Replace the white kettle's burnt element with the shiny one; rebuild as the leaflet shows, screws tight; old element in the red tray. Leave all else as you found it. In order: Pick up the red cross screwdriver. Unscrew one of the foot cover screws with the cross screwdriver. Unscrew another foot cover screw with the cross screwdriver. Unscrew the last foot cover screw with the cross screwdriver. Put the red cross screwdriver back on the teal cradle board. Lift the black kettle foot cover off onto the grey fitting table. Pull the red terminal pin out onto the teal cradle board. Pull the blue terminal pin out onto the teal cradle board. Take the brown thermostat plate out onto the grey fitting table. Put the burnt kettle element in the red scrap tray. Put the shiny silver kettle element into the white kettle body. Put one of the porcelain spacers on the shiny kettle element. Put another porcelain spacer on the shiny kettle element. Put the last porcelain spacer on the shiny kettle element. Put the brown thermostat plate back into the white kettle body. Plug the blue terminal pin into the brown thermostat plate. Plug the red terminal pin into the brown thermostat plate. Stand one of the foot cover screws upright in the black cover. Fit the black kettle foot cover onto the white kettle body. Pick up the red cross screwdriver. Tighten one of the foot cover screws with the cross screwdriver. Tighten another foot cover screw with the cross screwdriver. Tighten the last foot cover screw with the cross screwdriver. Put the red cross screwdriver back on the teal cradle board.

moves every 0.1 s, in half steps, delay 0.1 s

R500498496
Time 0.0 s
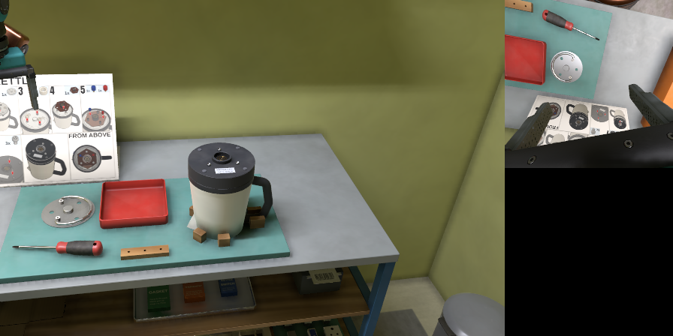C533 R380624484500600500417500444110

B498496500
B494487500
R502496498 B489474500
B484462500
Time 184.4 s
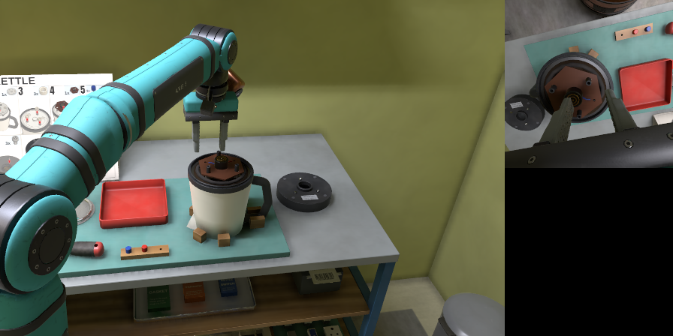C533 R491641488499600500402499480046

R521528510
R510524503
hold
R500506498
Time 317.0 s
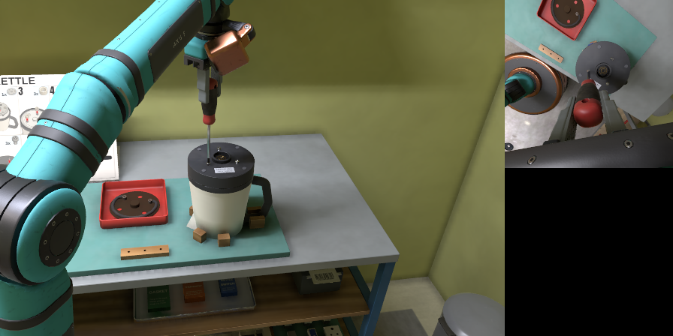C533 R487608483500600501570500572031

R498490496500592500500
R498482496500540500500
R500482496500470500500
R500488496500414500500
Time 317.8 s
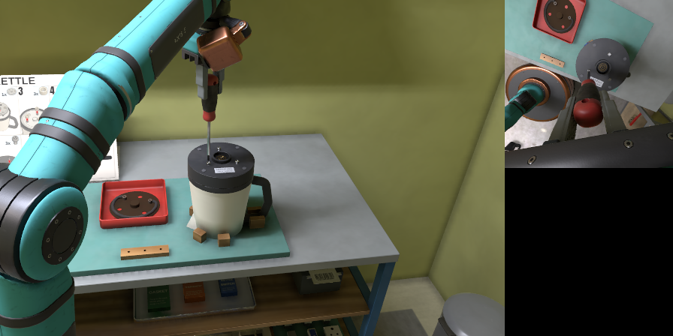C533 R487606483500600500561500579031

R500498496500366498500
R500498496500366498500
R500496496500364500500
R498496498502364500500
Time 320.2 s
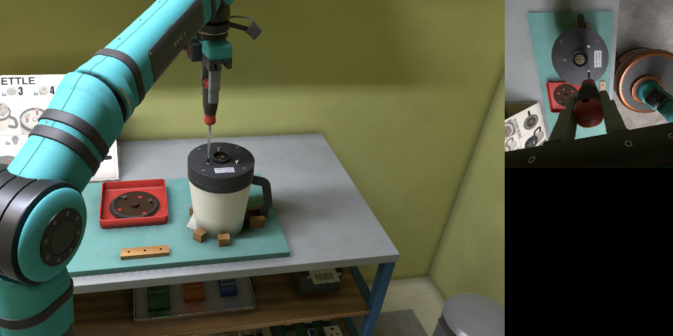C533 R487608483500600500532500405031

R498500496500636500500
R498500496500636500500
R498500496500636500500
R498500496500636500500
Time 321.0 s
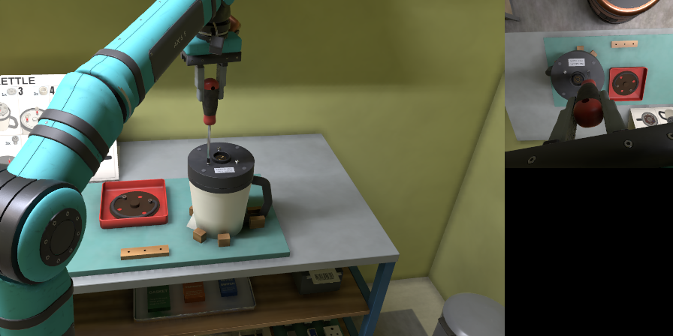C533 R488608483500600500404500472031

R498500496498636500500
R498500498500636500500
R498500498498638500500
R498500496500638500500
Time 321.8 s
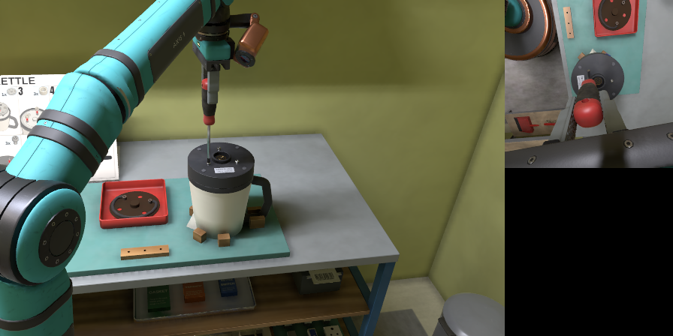C533 R487609483500600501477499597031

R498500496500638502500
R498500496500638502500
R498500496500638502500
R500500498500636502500
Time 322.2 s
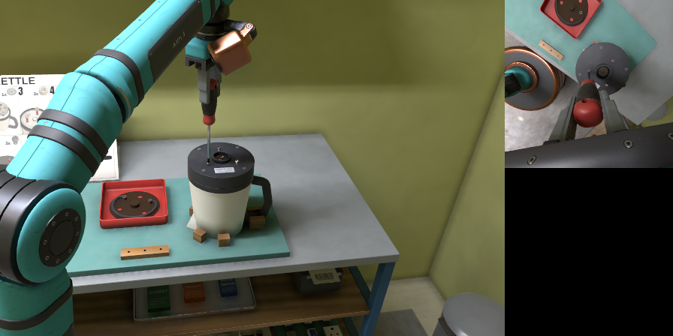C533 R487609483500600501564499577031

R498500498500608502500
R498500496500564502500
R498500496
R498500496500508502500
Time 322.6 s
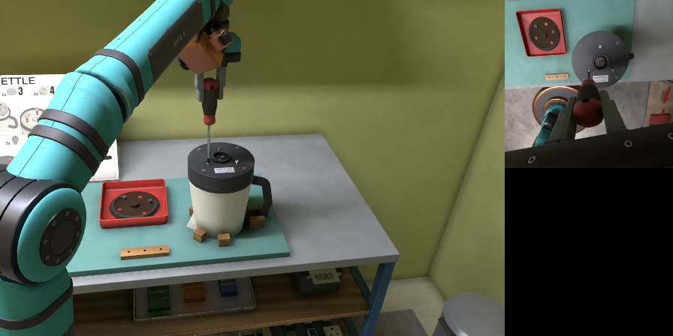C533 R487609483500600500595500532031

hold
hold
R498490496
R498482496500494500500
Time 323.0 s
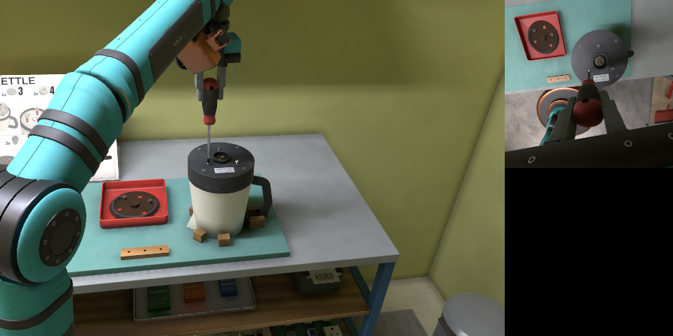C533 R487609483500600500596500529031

R498480496500456500500
R500488496500412500500
R500496498500380500500
R500498498500368500500
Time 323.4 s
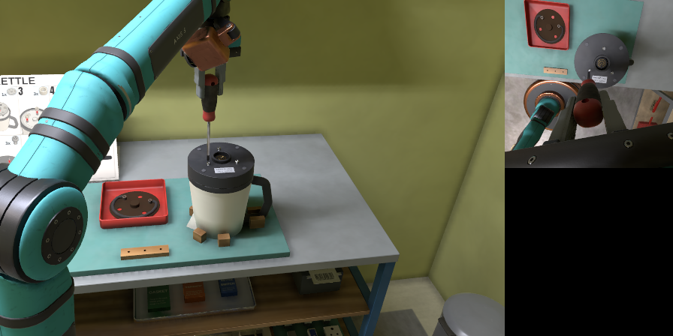C533 R487607483500600500576500565031

R498496498500364498500
R498496496500364498500
R498496496502364498500
R500498496502364500500
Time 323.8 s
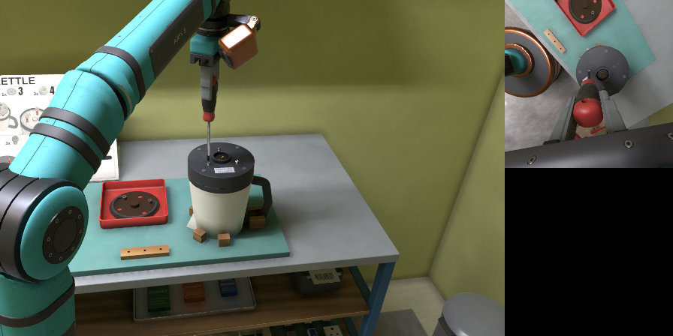C533 R487607483500600500515500599031

R500498496500364500500
R500498498500364500500
R498496498500366500500
R498496496502366500500
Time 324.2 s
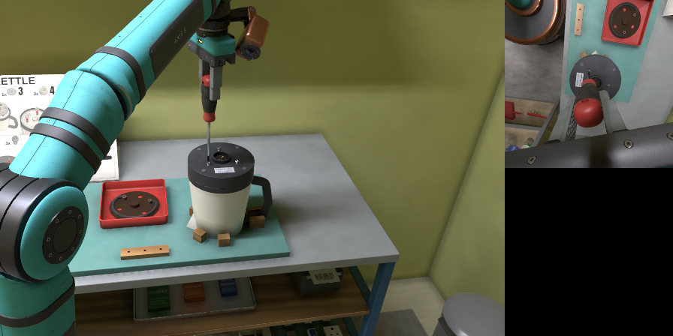C533 R487607483500600500431500572031

R498496496502364500500
R500496496502364500500
R500498498502364500500
R500498498502364500500
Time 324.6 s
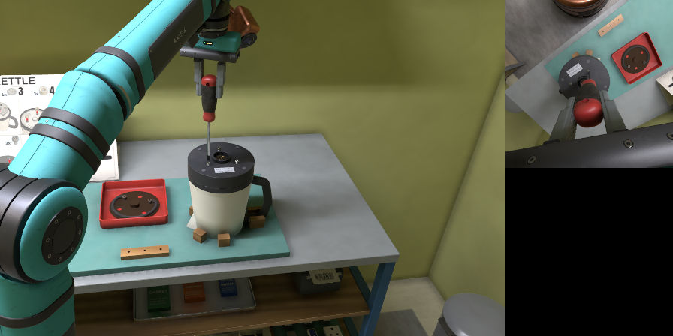C533 R487606483500600500400500509031

R498498496500364500500
R498496496500364500500
R500496496500366500500
R500496498500366500500
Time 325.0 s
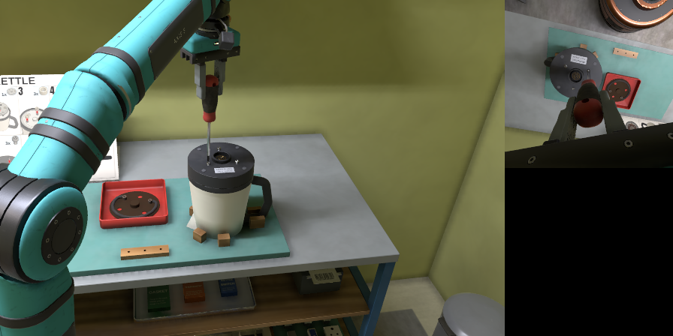C533 R487607483500600500425500433031

R500496496500364500500
R498496496500364500500
R498498496500364500500
R500498498500368500500
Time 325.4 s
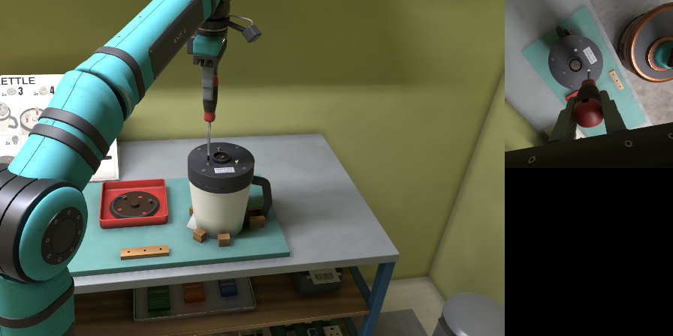C533 R487607483500600500507500400031

R500504498500400500500
R500512498500448500500
R498514496500516500500
R498508496500576500500
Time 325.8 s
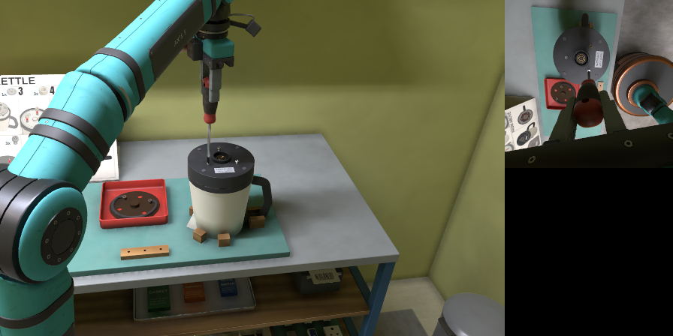C533 R487608483500600500544500410031

R498502496500616500500
R498500496500632502500
R500500496500636502500
R500500496500636502500
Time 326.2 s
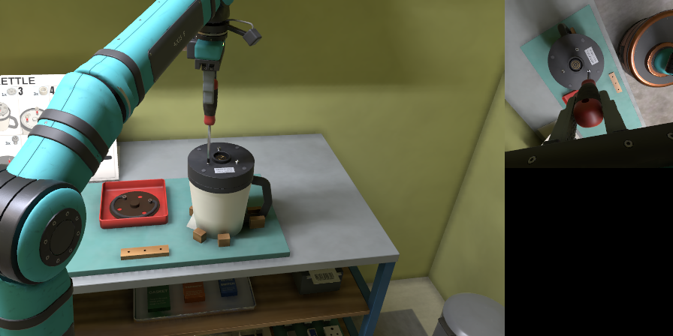C533 R487609483500600500484500401031

R498500496500636500500
R498500496500638500500
R498500496500638500500
R498500496500638500500
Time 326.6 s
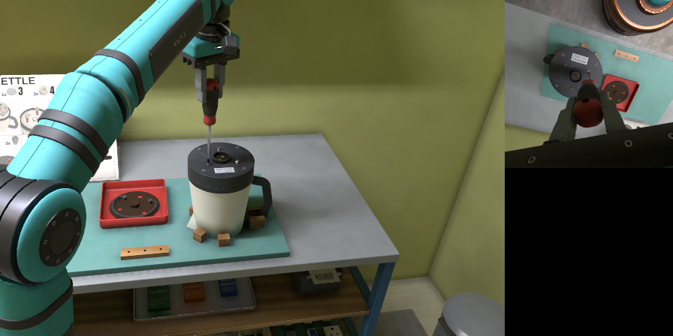C533 R487609483500600501412500453031

R498500498500636500500
R498500498500636500500
R498500496500638502500
R500500496500638502500
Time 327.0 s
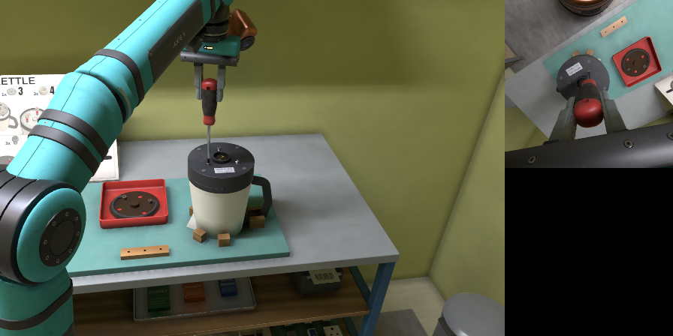C533 R487609483500600500402500521031

R498500496500638500500
R498500498498638500500
R498500498498638500500
R498500496500636502500
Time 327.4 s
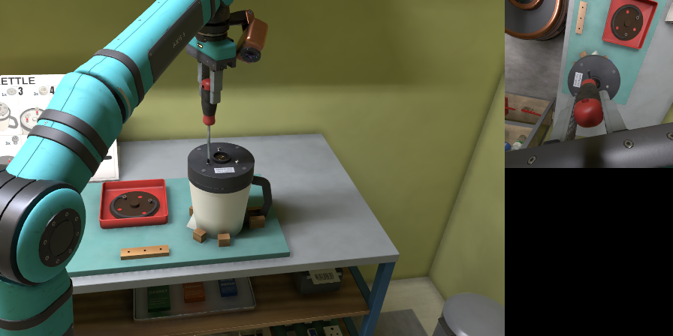C533 R487609483500600500449500586031

R498500496500636502500
R498500496500638502500
R498500498500638502500
R498500498500638502500
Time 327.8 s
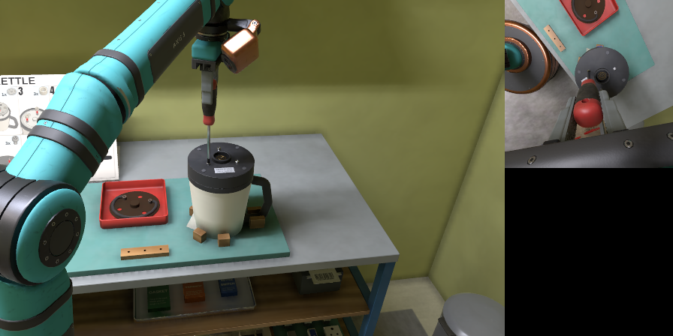C533 R487609483500600501538499593031

R498500498500636502500
R500500496500636502500
R500494496500608502500
R498484496500566502500
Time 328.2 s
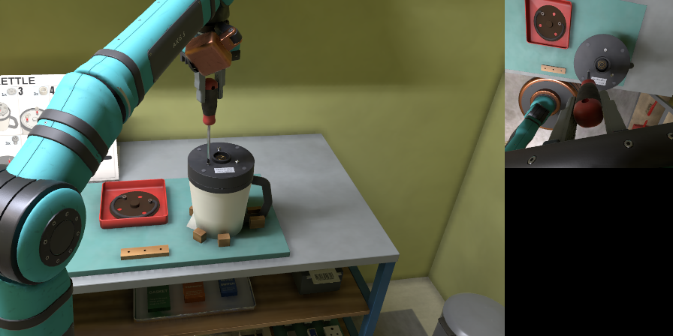C533 R487609483500600500592500540031

R498480496500500500500
R498484496500436500500
R500494498500390500500
R500498498500370500500
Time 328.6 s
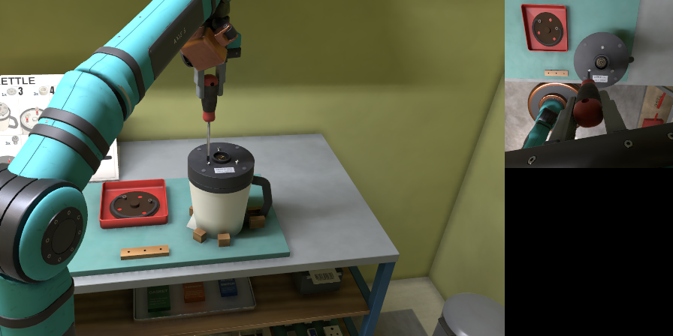C533 R487607483500600500586500551031

R500498498500366498500
R498496496502366498500
R498496496502366498500
R498496496500364500500
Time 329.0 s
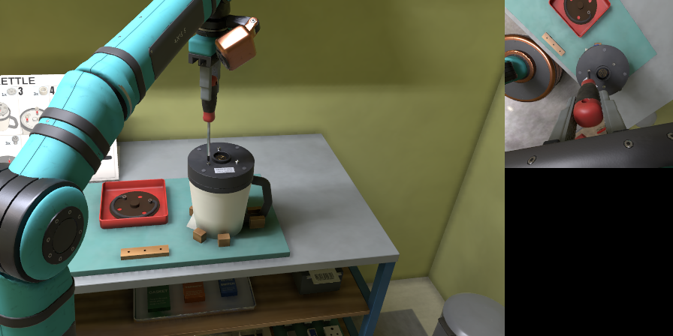C533 R487607483500600500513500599031

R500498496500364500500
R500498498500364500500
R500498496502364500500
R498496496502364500500
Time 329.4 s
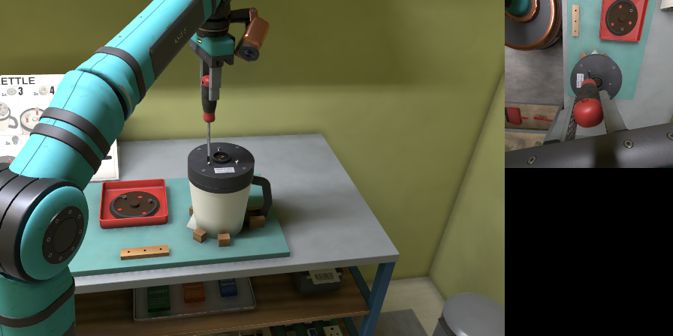C533 R487607483500600500445500583031

R498496496502364500500
R498496498502366498500
R500496498502366500500
R500496496500364500500
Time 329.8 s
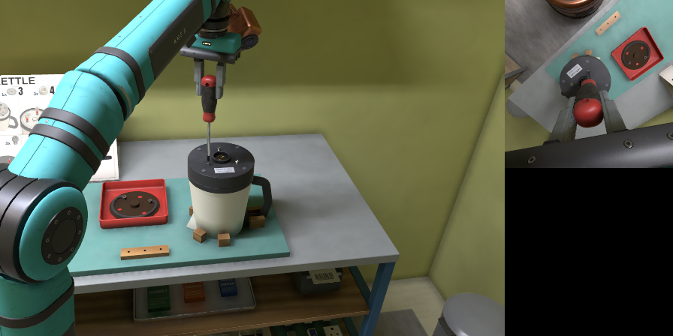C533 R487607483500600500401500517031

R500496496500364500500
R498498496500364500500
R498498496500364500500
R500498498500364500500
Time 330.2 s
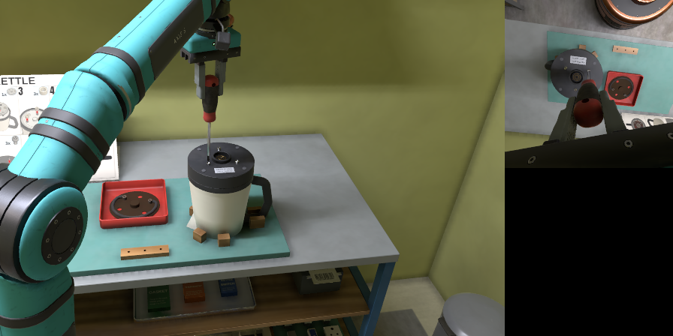C533 R487607483500600500420500440031

R500496498500364500500
R500496498500364500500
R498502496500364500500
R498510496500366500500
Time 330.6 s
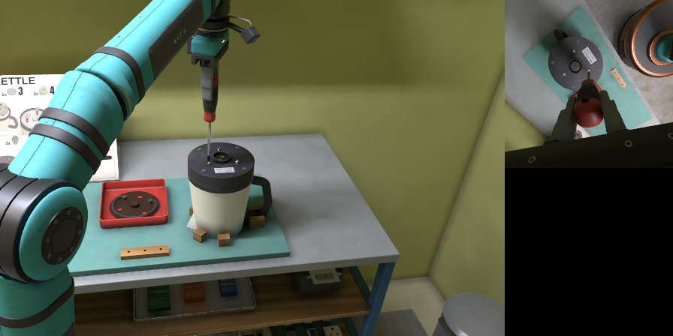C533 R487607483500600500489500401031

R498514496500386500500
R500508496500428500500
hold
hold
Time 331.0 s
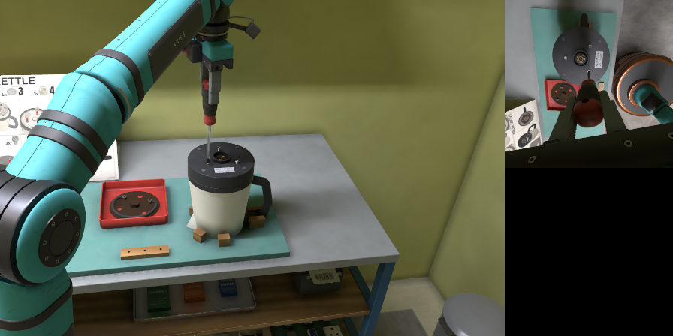C533 R487609483500600501548501412031

hold
hold
R498500498500546500500
R498500498500590500500
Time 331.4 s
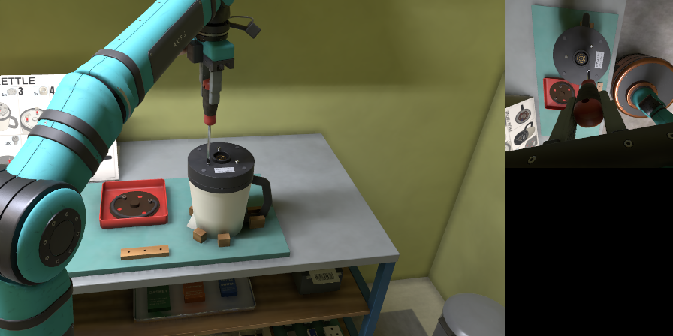C533 R487609483500600501548501413031

R498500498500624500500
R500500496500634500500
R500500496500638500500
R500500496500638500500
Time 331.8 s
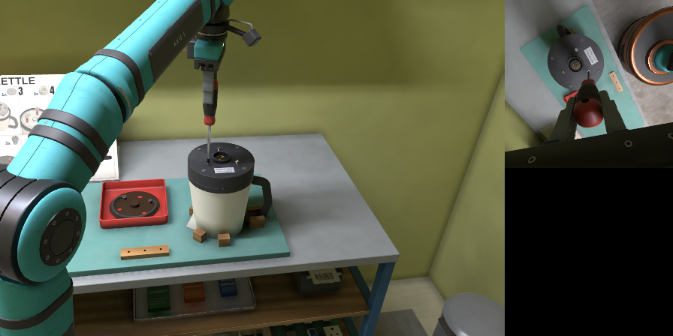C533 R487609483500600500481500402031

R498500496500638500500
R498500496500638500500
R498500496500638500500
R498500496500638500500
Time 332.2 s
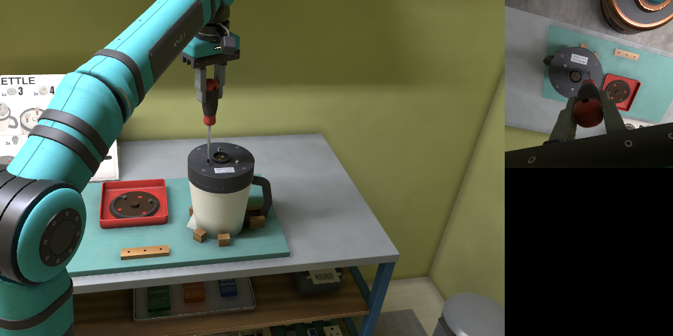C533 R487609483500600500415500447031

R498500496500640500500
R498500496500640500500
R500500496500638502500
R500500496500638502500
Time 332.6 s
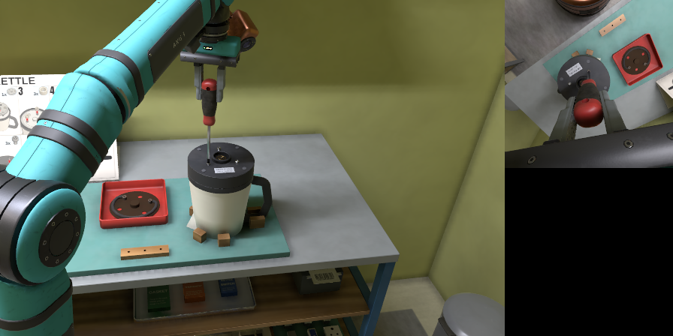C533 R487609483500600501403500526031

R498500498498638502500
R498500498498638500500
R498500498498638500500
R498500496500638500500
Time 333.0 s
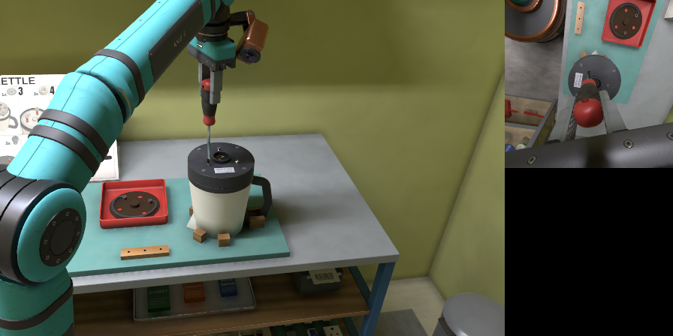C533 R487609483500600500461500592031

R498500496500638502500
R498500496500638502500
R498500496500638502500
R498500498500638502500
